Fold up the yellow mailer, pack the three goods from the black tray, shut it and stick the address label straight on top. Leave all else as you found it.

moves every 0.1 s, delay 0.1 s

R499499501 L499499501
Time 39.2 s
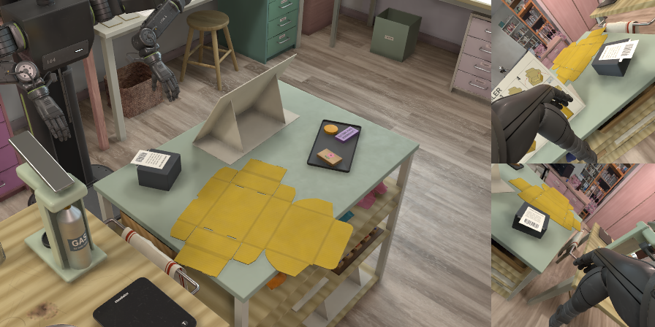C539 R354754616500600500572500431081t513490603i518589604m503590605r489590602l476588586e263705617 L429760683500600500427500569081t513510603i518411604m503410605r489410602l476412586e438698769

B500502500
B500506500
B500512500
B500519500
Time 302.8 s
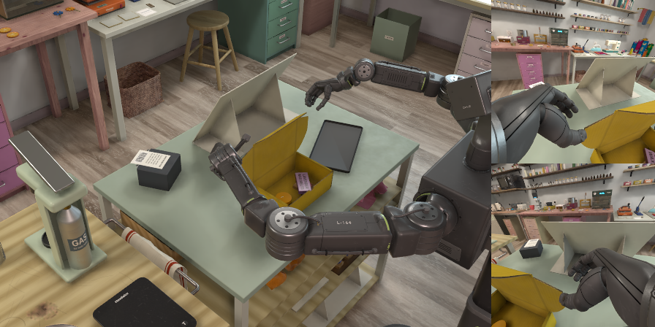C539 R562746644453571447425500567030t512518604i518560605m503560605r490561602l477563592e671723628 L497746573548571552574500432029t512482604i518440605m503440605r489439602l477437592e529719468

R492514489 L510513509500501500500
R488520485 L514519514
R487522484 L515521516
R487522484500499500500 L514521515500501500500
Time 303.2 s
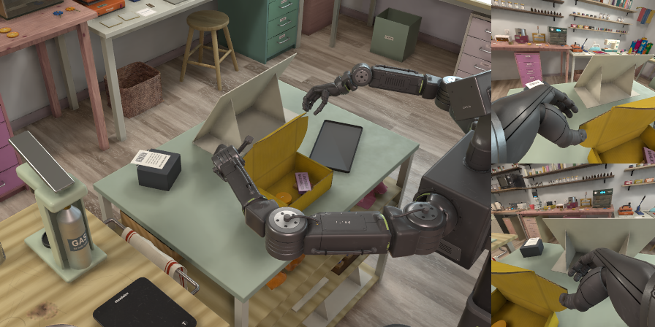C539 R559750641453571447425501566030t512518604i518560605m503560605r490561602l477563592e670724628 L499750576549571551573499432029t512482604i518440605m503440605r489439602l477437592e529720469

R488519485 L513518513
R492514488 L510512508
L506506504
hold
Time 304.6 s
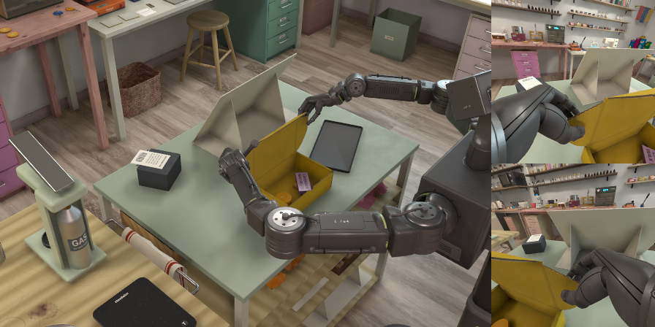C539 R555756637454571447425501566017t513524604i518553605m503554605r490553603l477555592e667727628 L503756580549571551572499431016t512475604i518447605m503446605r489448603l477444592e529722472

Rt500504500i500495500m500496500r500494500l500495500 Lt500496500i500505500m500505500r500506500l500506500
Rt500504500i500495500m500496500r500494500l500495500 Lt500496500i500505500m500505500r500506500l500506500
Rt500504500i500495500m500496500r500494500l500495500 Lt500496500i500506500m500505500r501505499l500506500
Rt500504500i500495500m500496500l500495500 Lt500496500i500506500m500505500l500505500
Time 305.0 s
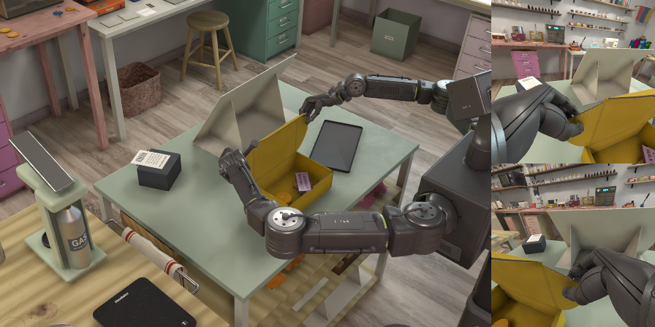C539 R555756637454571447425501566007t513529604i518547605m503550605r490546603l477549592e667727628 L503756580549571551572499431006t513471604i518453606m503452605r489455603l477451592e529722472

Rt500504500i500496500m500496500r500498499 Lm500505500
Rt500499500m500495500 Lt501488496i499506497m500502499r500502499l500504499
Rt500502499m500499500r500498499l501498500 Lt503476489i499512494m501504497r500503499
Rt501514495i499492497m500498499r500498499l500496500 Lt505468481i498516491m501506495r500504498
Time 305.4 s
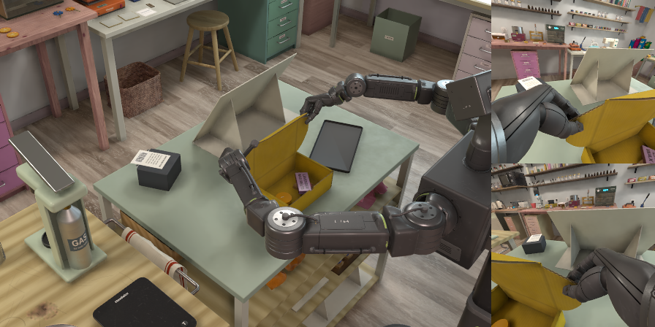C539 R555756637454571447425500566001t513530605i518544606m503545605r490543603l476544592e667727628 L503756580549571551572499431000t512469605i518457606m503457606r490457602l477456592e529722472

Rt503527488i498486494m501496497r500497499 Lt504470482r501505498l500501500
Rt504533482i498482491m501493496r501495498 Lt504470483i496518491m500508496l500502500
Ri497482490
Rt504532482i495481490m500493496r501494497
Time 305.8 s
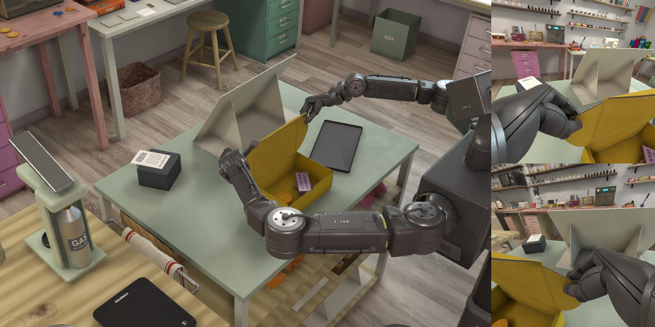C539 R555756637454571447425501566000t513533604i521542606m504543604r489543602l476541592e667727628 L503756580549571551572499431000t513466604i519457605m504456604r489457602l477459592e529722472

Ri497480490
Rt504531483
hold
hold
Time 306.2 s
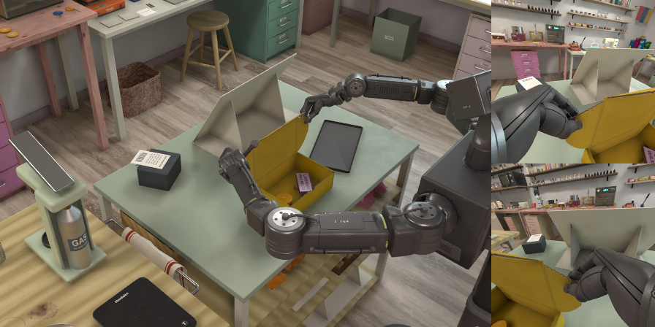C539 R555756637454571447425500566000t513534604i518543606m503543604r489542602l476540592e667727628 L503756580549571551572500431000t513467604i518457605m503457604r490458602l477460591e529722472

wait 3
R502499498500505500500i498479489m501493497 L503499498500495500500
R505499496500512500500 L506499496499488500500
R508499492500520500500 L509499493499480500500
R510499489500524500500 L512499492500476500500
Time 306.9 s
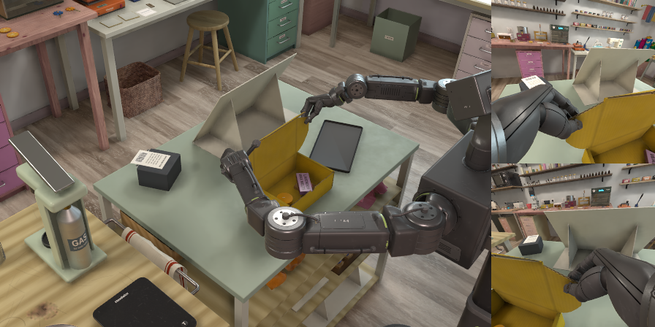C539 R556756637450571450429500571000t513533604i518543606m503543604r489542602l476540592e668726628 L504756580545571554577499436000t513467604i518457605m503457604r490457602l477460591e529721471

R510500488500526500500e510492501 L514500492500474500500
R508500487500527500500e504498500 L514500493501473500500i497518491r501506497e501491495
R506500488500528500500 L513500495501473500500
R505500488500528501500 L513500497501472500500
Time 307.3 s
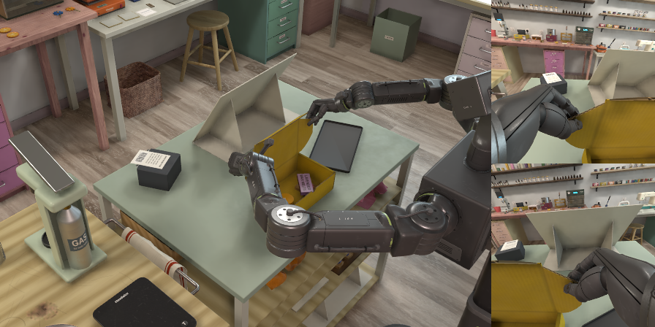C539 R558756634439572465451500587000t513533604i518542606m503543605r489543602l476540592e672723628 L507756577529572563591499459000t513467604i519457605m503457605r490457602l477460591e529715466

R503500487500528501500 L513500498501472500500
R502500486500528501500 L513499500501472500500
R502500486500528501500 L514499500501472500500
R501500485500528501500e469503495 L514500501501472500500
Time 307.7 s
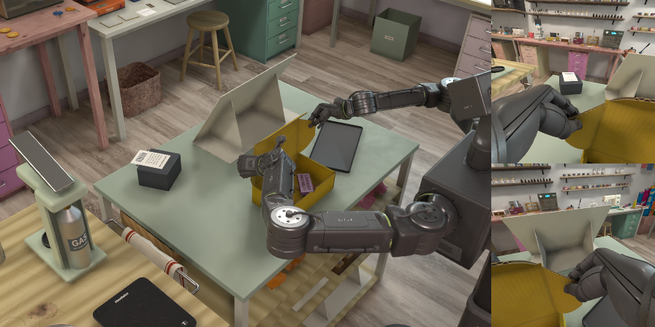C539 R559756631431571485478500598000t512533604i518543606m503543605r489543602l476540592e670725628 L510756576509571569599500487000t513467604i519457605m503457605r490457602l477460591e529716467

R500500486500526500500e468500494 L514500502501473500500e500500530
R499500486499524500500e465485494 L513500502500476500500e499499530
R499500490499518500500e470479494 L510500502500482500500
R500500493500512500500 L507500501500488500500i497519490
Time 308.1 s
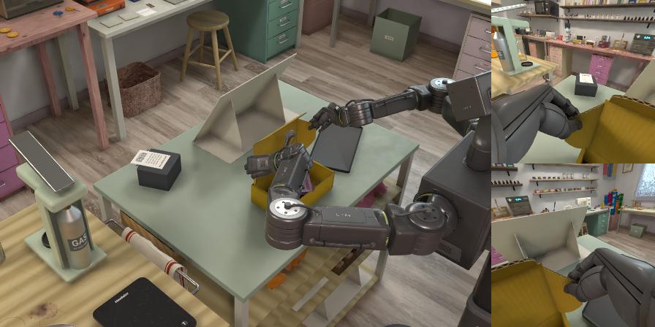C539 R559756628429571504505500600000t512533604i518543606m503543605r489543602l476540592e661725627 L513756576490571570599500514000t513467604i519457606m503457605r490457602l477460591e529717474

hold
hold
hold
hold
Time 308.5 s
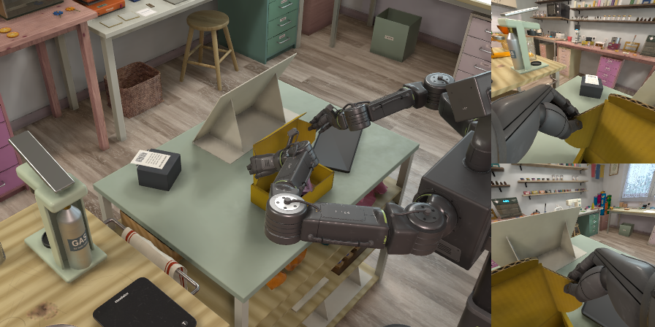C539 R559756627430571510513499599000t512533604i518543606m503543605r489543602l476540592e657720626 L514756577484571569598500522000t513467604i518457606m503457605r490457602l477460591e529717478

hold
R500500495499499499500t502517493i499489495m501496498r501497498 L504499500499502499500t501484494i499510496m501504498r500503499
R500499490498497498500t499500500i500499500m500499500r500499500 L507499501498504498500t500499500i500501500m500501500r500501500
R499499487499496498500t500499500i500501500m500501500r500501500l500501500e497494499 L509499501498505499500t500501500i500499500m500499500r500499500l500499500
R498499486499495499500t500498500i499501500m500502500r500502500l500502500e497490499 L511499502499506499500t500501500i500499500m500498500r500498500l500498500
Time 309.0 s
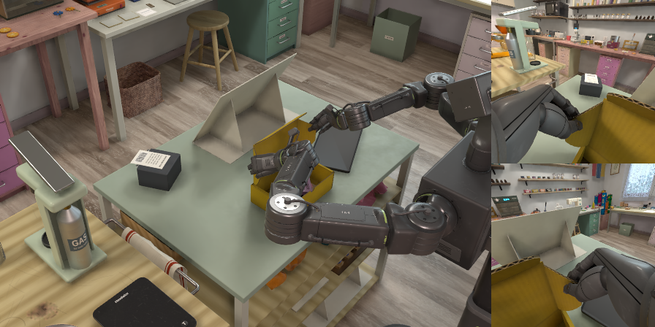C539 R559756625431572508512500599000t513532604i518545606m503544605r489543602l476540592e657720626 L515756577487572568598500520000t513468604i518455606m503456605r489457602l477460591e529717478

R498500487500494500500t500498499i500503500m500503499r500503500l500503500e497491499 L512500503500506500500t500502499i500496500m500497499r500497500l500497500
R498500487501493500500t500498500i500503500m500503500r500504500l500504500e500491500 L512500503500507501500t500503500m500497500r500496500l499496500
R499500489501489499500t500492499i500511498m500509500r500507500l499511501e504493501 L511500503500511501500t500508500i500490499m500491500r501493499l499487501
R499500491501485499500t500486500i500518497m500512501r500515500l499517500e511495503 L509500502499515501500t500513500i500486498m500488500r500485500l500482501
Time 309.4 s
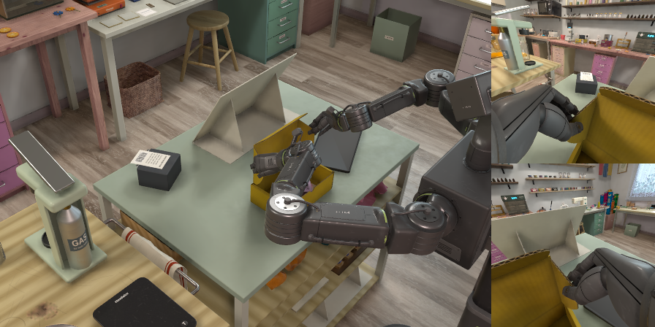C539 R559756622431572504505500600005t513529604i518547607m503547604r489546602l476544592e656717626 L518756577491572569599500513007t513470604i518449607m503452605r489454602l477456591e529716478

R499500493500481498500t500481499i500521495m500513500r500519500l501517500 L507500502498519500500t500517500i499481496m501486500r500481500l500480500
R500500495500479498500t500482500i499526494m500514501r500520500l500517500 L506499501498521500500t500519501i499479496m500485501r500479501l499482500
R500499495500478498500t500483500i499526494m500517500r501515501l500520499 L505499501498522500500t500519501i498476496m501481501r500484501l500481499
R501499496500478498500t500483500i500517500m500522500r500518500l499519497 L504499500498522500500t500519500i500486500m501475499r500483500l500482497
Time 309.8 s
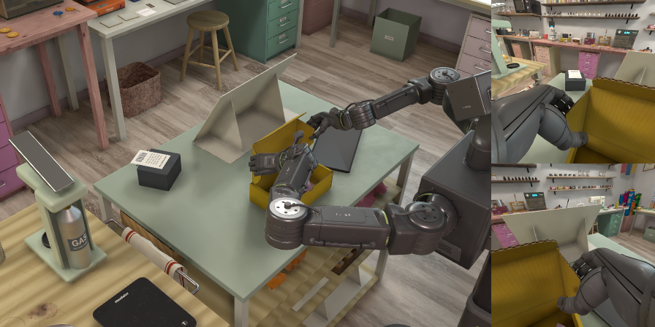C539 R558756619433573491486500599046t513510604i517574602m503564605r489567602l476565592e660716627 L521756578504573568600500494046t512489605i517427603m503435605r490432602l476433592e529716474

R501500497500477499500t500487501i501509504m501527498r500514500l501516495 L503500500498523500500t500515500i500493503m501476498r500486499l501486495
R502500499500476499500t500491500i501501505m501523497r500512499l501509496 L502500499499524500500m501479496r500488499
R502500499500475500500i500497503m501516497l501506497 L502500498500525500500i501503503m500493499l500495498e502493486
R503500500500474500500i501493503m500499501 L501500497501526500500i502503502m500504501
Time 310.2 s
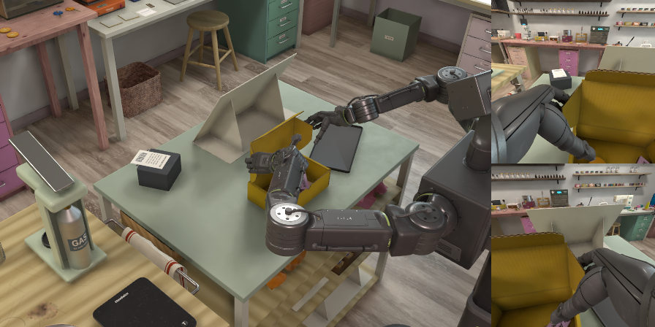C539 R558756618438575475462500593081t513494605i517591603m504593603r489584602l476583588e666716628 L522756578520575563595500470081t512506604i516412604m504406603r490416602l476416588e529716469

R506500503501475501500m500492502 L498500494501525500500i502504501m500509502l500499500
R508500506501476502500i502492502m500490502r500501500 L494500491501524501500
R511500512502477503500 L489499488502523503500i502503501
R514499517504478504500i502496501e515488500 L483499485504521505500
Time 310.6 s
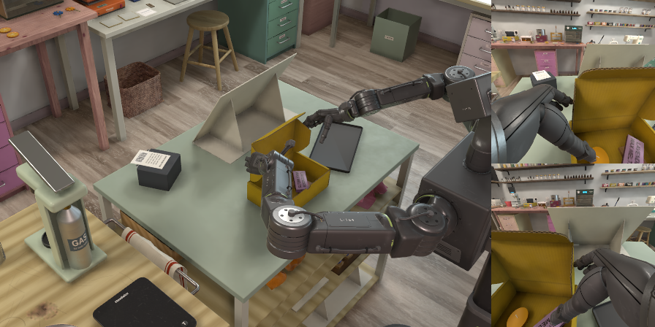C539 R560756619447575460439499580080t513493604i517584606m504587605r490586602l477585587e672715628 L521756576536575556584500446079t512507604i517417606m504414605r490414602l476415587e530713464

R516497523506479505500e517490500 L478497482505520507500i502499499
R519495527508480507500i501502499e519496500 L475495479507520509500i502497499
R521493529510480509500 L474493475508520511500
R523491529511481510500i500506498 L476492473509520512500i500496498
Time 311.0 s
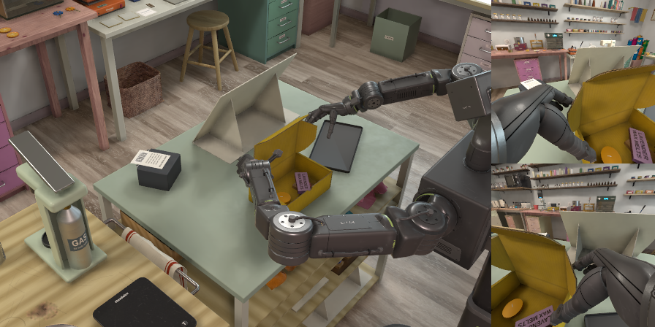C539 R566756625453575453423491563076t513493604i518579607m504586605r490586602l477585587e678713628 L515756571543575551570509429078t513507604i519419607m504414605r490414602l476415587e530714460

R519492521509486509500 L483493479508515510500
Ri499506498 L490495487
L497497494
R503499501501498501500
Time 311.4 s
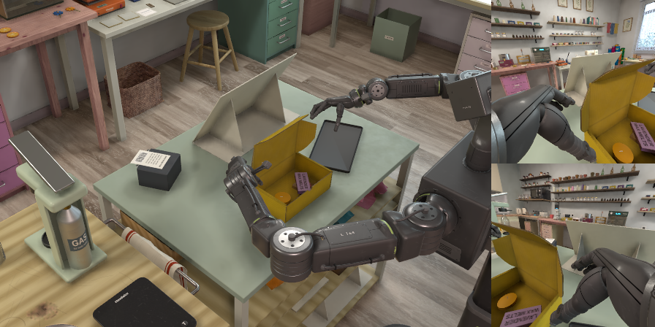C539 R571754632453575453416479551078t513493604i518581607m504586605r490586602l477585587e684718628 L509754565543575550557521421078t513507604i518419607m504414605r490414602l476415587e531721455

hold
hold
hold
hold
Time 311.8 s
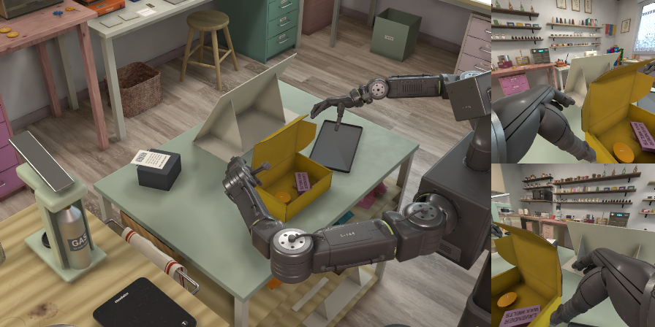C539 R571754632454575453416479550078t513493604i517582606m504586605r490586602l477585587e685719628 L509754564543575550556521420078t513507604i518419607m504414605r490414602l476415587e531722454

R492497502507493504500 L494496508503506508500
R483494506514486508500 L487492518507511516500
R474491509520481512500 L483490527510516522500
R468489509522480515500 L482489533513518525500
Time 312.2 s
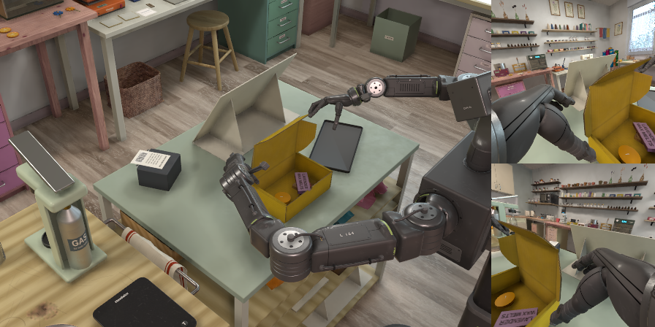C539 R568753633454577455413472540078t513493604i517582606m504586605r490586602l477585587e683721628 L507753567540577551549529418078t513507604i518419607m504414605r490414602l476415587e531723457

R463488508523483518500 L486489539514518525500
R460487505522486519500 L490490542515517524500e498520552
R465490500518491516500 L498492538512514519500
R474493494513495512500 L505494529509510514500
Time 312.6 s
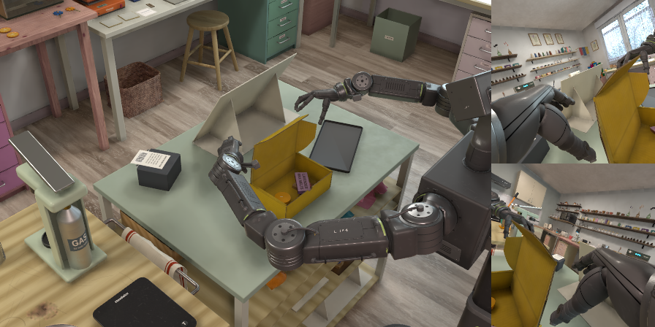C539 R556750636448578465415450515078t513493604i517582606m504586605r490586602l477585587e671730628 L502750580530578555522550416078t513507604i518419607m504414605r490414602l476415587e529730470

R485496487 L513496517506505508500
R495498482 L519498507
R500499479e503495501 L522499501
R502499477501500501500 L523500499
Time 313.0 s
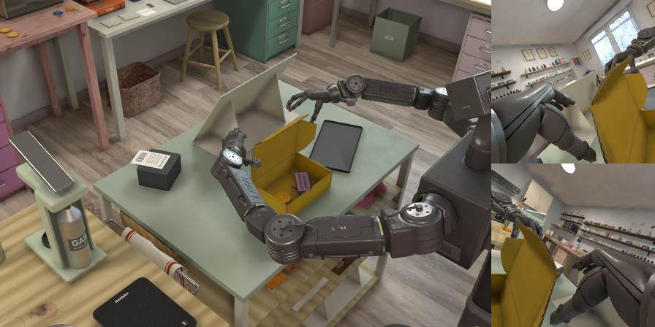C539 R551749633443577470418443508078t513493604i517582606m504586605r490586602l477585587e666733627 L505749586527577558512557419078t513507604i518419607m504414605r490414602l476415587e530732476

R501500477 L523500499
R500500477 L523501500
R497500478 L523500503i500496499
R494500478 L522500506
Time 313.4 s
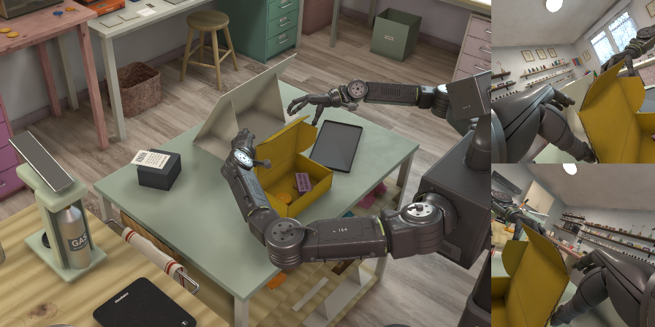C539 R551749626443577471419442507079t512492604i517582606m504586605r490586602l477585587e668730627 L512749585526577559512558419079t511508604i518418607m504414605r490414602l476415587e530732473

R493500480 L521500509t502499501
R493500483t502502501 L519500510t503498501
R495499488 L514500508t504497501
hold
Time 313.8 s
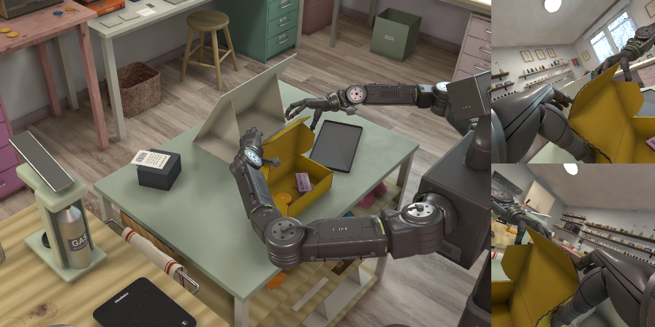C539 R549749621443577471419442507080t511491603i517582606m504586605r490586602l477585587e667728627 L518749588526577558512558419081t510509603i518415606m504414605r490414602l476415587e530731473

R499499496t503504501 Lt504496501
Rt504504501
Rt504504501 Lt505496502
Rt504504501
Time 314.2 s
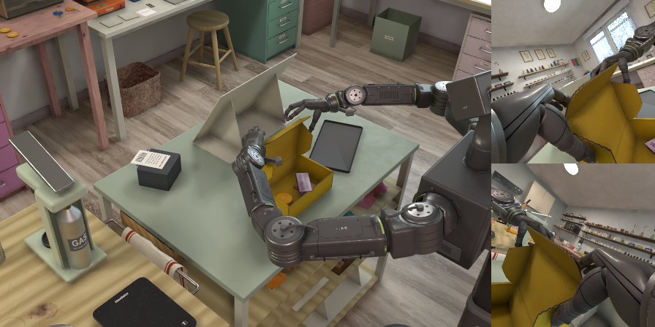C539 R548749620443577470419442507079t511492604i517582606m504586605r490586602l477585587e666728627 L519749589527577558512558419081t511508604i518415606m504414605r490414602l476415587e529731473

Rt504504501 Lt504496501
hold
Lt503496501
hold
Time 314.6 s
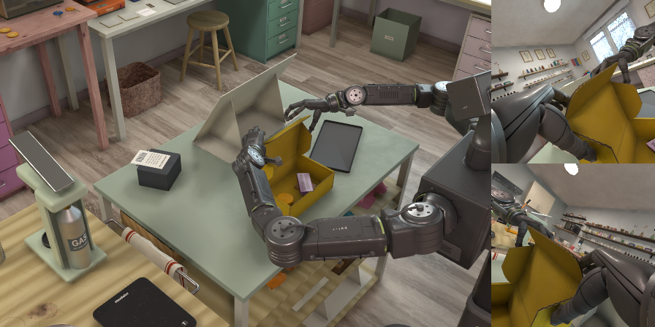C539 R548749620443577470419442507078t512493604i517582606m504586605r490586602l477585587e666728627 L519749589527577558512558419080t513507604i518415606m504414605r490414602l476415587e529731473

R501500498500498500500 L503499499500502500500
R502501495501491499500t504503500 L506500498499508501500
R503502492501483499500t504504500 L510502497499515501500t503496500
R504502490501477499500t504503500 L512502497499520501500t502497500
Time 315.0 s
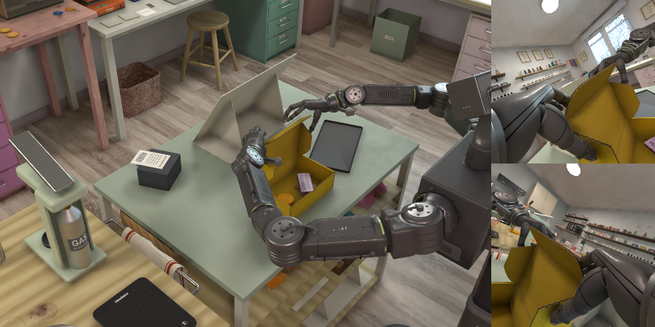C539 R548749619445577468418443503078t513494604i517582606m504586605r490586602l477585587e666729627 L520749588528577557508557418080t513507604i518415606m504414605r490414602l476415587e530731474

R505502489501475499500 L514503496499523501500t502497500e502508522
R506503488501475500500t502501500 L515503494499522502500
R509504486502477501500 L516504492500520502500
R512506484502482503500e491508496 L518507489502516503500
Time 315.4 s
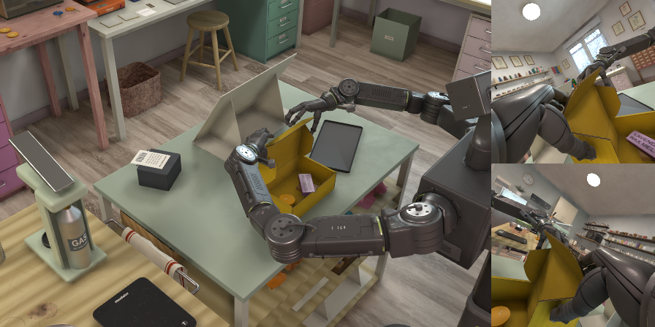C539 R550750616456579457419444481076t515496604i517582606m504586605r490586602l477585587e660735625 L524750587539579548488556418078t514505604i518415606m504414605r490414602l476415587e530734479

R516509482502486504500t500501500 L520510486504513503500
R518512482502489505500t499502501i501503499 L521511484505511503500t500498501
R519514482503491506500i501503499 L521513483506509503500
R518516482503491506500t499503501i501503499 L520516484505509503500i499500500
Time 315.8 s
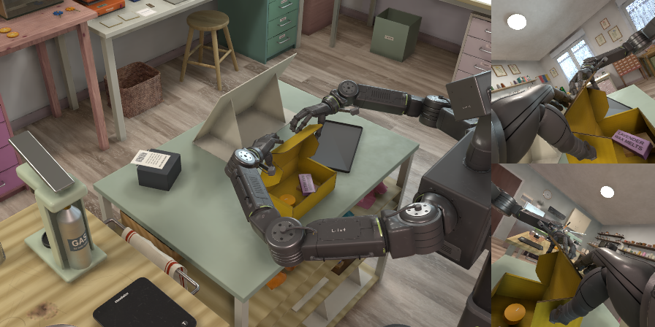C539 R554753611459578452426441468078t514494604i517584606m504586605r490586602l477585587e659738624 L530753583543578545475558423079t514506604i518414605m504414605r490414602l476415587e531737478

R518518483503492505500i501503498 L519518485505508503500t500497500
R517519484503492505500t499503500i501503498 L518519486505508503500t500497500
R515518485502492504500i501503498 L516518487504508503500i500501500
R510513489t499503500i501503498 L512512491t499497500
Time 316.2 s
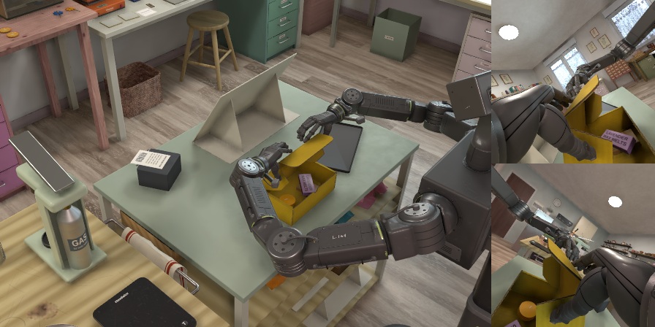C539 R560758606459577451433438459078t514495604i518585605m504586605r490586602l477585587e664743624 L535758578545577545466561429079t514505604i517414605m504414605r490414602l476415587e532741474

Ri500502498 L507507495i500501500
Ri500503497 L504503497501501500500
R502501498501500500500i500504497 Li500502500
Ri500504497
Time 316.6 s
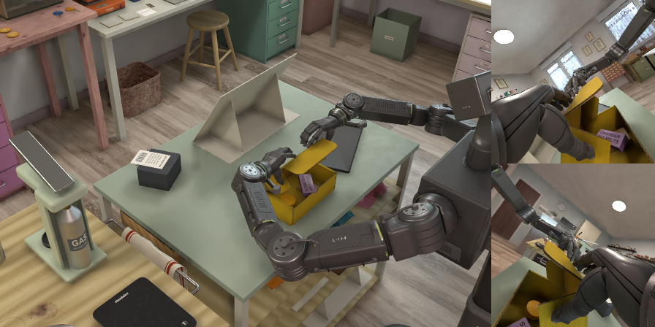C539 R561760604460576450435437456078t513496604i518587605m504586605r490586602l477585587e665745623 L537761576545577545463562431077t513504604i517414605m504414605r490414602l476415587e532743473

R501500499i500501500
Ri500497502 Lt501499501i501502501
hold
Ri500497502
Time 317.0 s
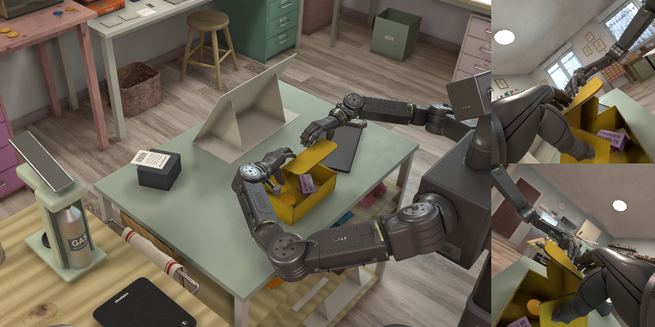C539 R562760604460577450435438456078t513496604i518588604m504586605r490586602l477585587e665745623 L537761576545577545463562431078t513505604i517414605m504414605r490414602l476415587e532743473

hold
Ri500498501 Li501502501
hold
R502501498 L502501499
